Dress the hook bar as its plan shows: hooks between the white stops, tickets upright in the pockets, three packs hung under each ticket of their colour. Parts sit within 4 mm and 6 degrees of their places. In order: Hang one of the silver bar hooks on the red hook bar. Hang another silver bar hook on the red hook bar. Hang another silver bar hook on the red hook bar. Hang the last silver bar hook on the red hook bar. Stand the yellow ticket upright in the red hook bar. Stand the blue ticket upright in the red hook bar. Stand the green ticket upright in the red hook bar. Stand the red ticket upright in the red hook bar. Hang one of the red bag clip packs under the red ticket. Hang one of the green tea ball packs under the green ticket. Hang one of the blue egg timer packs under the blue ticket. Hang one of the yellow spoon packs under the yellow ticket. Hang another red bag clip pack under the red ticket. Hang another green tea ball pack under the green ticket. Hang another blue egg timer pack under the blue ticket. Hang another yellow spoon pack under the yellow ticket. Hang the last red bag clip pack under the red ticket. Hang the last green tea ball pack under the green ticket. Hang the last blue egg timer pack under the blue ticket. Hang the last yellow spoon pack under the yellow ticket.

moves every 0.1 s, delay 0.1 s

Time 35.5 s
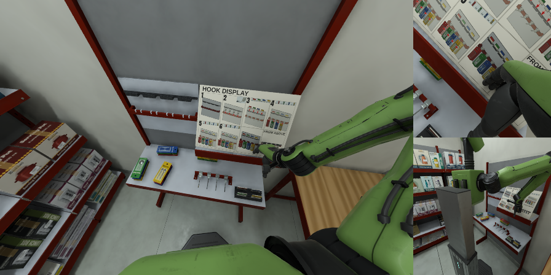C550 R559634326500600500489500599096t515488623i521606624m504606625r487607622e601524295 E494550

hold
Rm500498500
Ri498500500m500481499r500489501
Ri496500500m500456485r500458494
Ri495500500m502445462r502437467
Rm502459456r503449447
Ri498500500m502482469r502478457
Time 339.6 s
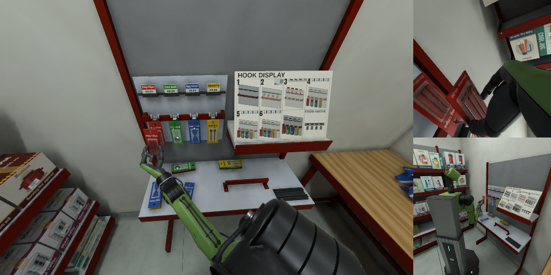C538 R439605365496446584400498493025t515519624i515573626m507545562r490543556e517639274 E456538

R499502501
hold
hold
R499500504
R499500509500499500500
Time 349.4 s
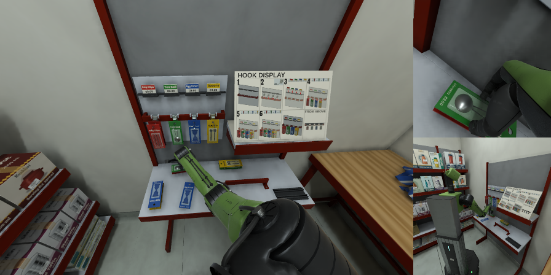C538 R460670395497600499479500598026t515518624i515573625m507544572r490540563e512622313 E456538

Rm500500497
Rt500510499m500500497r500500497
hold
R500497500m500500497r500501497
R500493500
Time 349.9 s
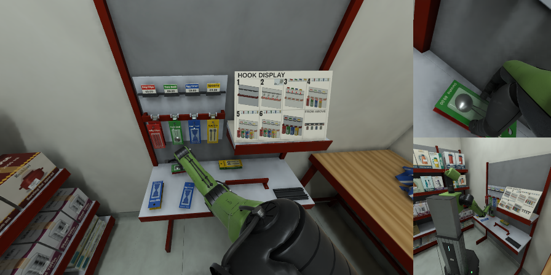C538 R460670395497600499479500598025t515518624i515574625m507544567r490540559e512622313 E456538

R499487497501499499500m500500497r500501498
R497483492501497499500
R494484485502494498500
R492488478503489497500m500501498r500501499
R493491474505485495500
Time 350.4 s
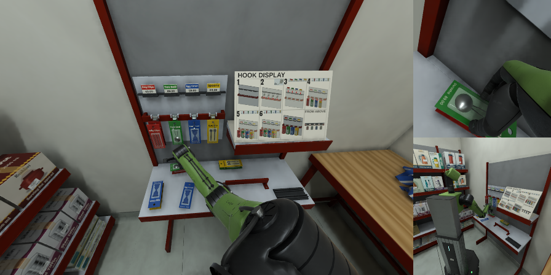C538 R458663391499600501472498596025t515518624i515574625m507544564r490541557e514624310 E456538

R495492473508482494500
R497492474510480493500
R500492476511480493500
R502491479513480492500
R504491481514480492500
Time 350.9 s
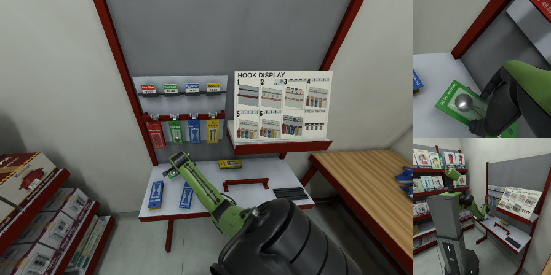C538 R458658377508597523437487577026t515518624i515574625m507545563r490542556e521632299 E456538

R505490482514481492500
R505487483515482492500
R506485485516482491500
R506483487517483491500
R506481488517484491500
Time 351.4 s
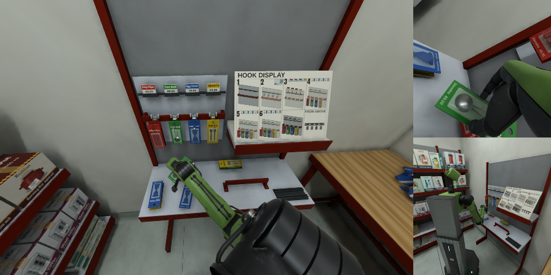C538 R461651371510586550415481550026t515518624i515574625m507545563r490542556e531636290 E456538

R505478490518485491500
R505476491519486492500t499510498r500501500
R504474492519487492500
R504472493519487492500
R503470494520488492500
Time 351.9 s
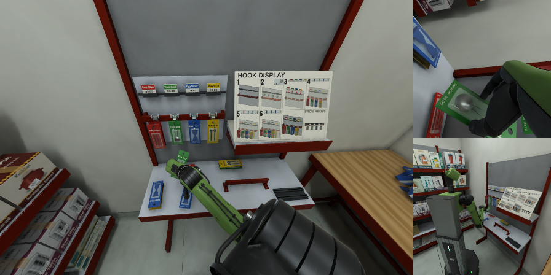C538 R463638367505562578403484519026t515518624i515574625m507545563r490543556e540636285 E456538

R502467495521489492500
R501466497521490493500
R500465498520491493500
R500466499520493494500
R499467501518494495500
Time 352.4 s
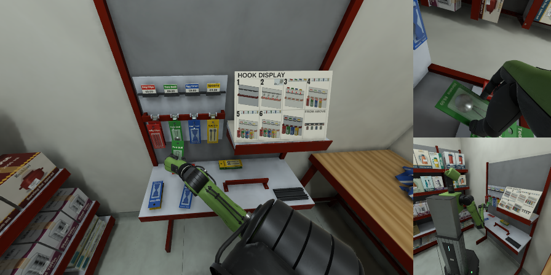C538 R464619365495529596400495496026t515518624i515574625m507545563r490543556e546635287 E456538

R499472502515495496500
R499477503512497496500
R499484504509498497500
R499490503505499499500
hold
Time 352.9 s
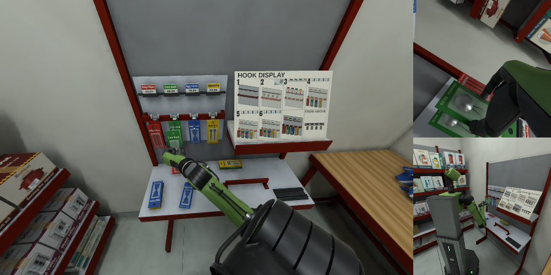C538 R463606367489507599401503489026t515518624i515574625m507545563r490543556e548633291 E456538

R499498500501500500500
hold
hold
R500501504
R499501508
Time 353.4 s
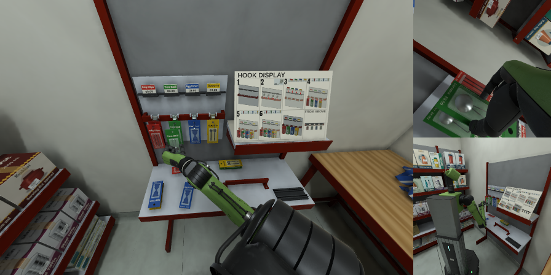C538 R463605367489505599401504489026t515518624i515574625m507545563r490543556e548633291 E456538

R499501511500501501500
R498501511
R498501510
R499501509501501500500
R499501508
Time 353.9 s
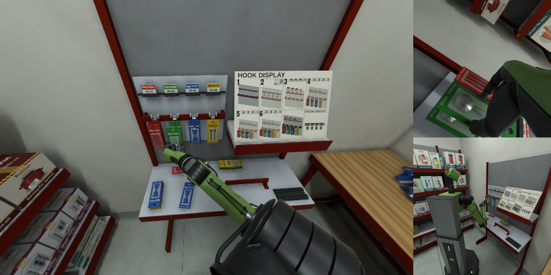C538 R462606372491505599400503490026t515518624i515574625m507545563r490543556e546632294 E456538

R499501508
R499501508500500501500
R499501510500501501500
R498501512
R498500513501501501500
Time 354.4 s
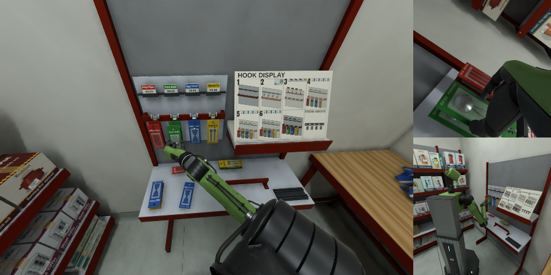C538 R462606377492504600400502492026t515518624i515574625m507545563r490543556e545631296 E456538

R498500511
R499500508
hold
hold
hold
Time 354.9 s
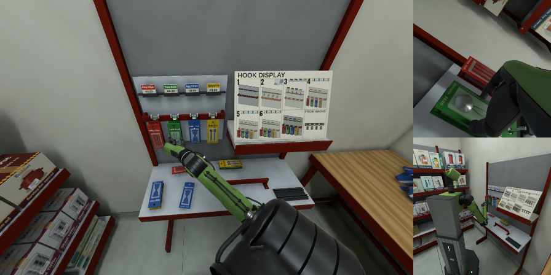C538 R461606382493503600400501493026t515518624i515574625m507545563r490543556e544631298 E456538

R500500500
R500501500
R500502500
R500502500
R500502500
Rt500507499i501492499
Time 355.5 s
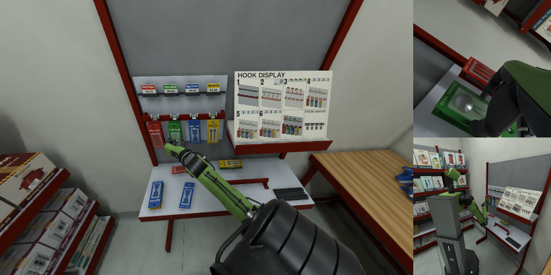C538 R461607382493503600400501493026t515518624i515574625m507545563r490543556e544631298 E456538

Rt500502500i500497500
Rt500499500i500501500
Rt500498500i500502500
Rt500497500i500504500
Rt500496500i500504500
